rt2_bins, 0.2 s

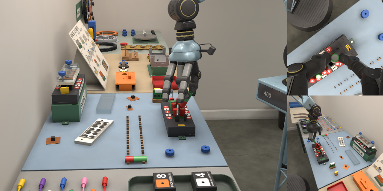R 448 -137 145, -4 16 -99, 85 52 5, 14, tips 0 -20 176, 30 108 170, 0 17 178, -30 103 172. Camera 1043 862 558, -37 -86 -35, -92 39 0

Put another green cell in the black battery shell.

0 131 111 129 151 140 74 254 128 128 128 128 126 129 128 128 128 128 124 130
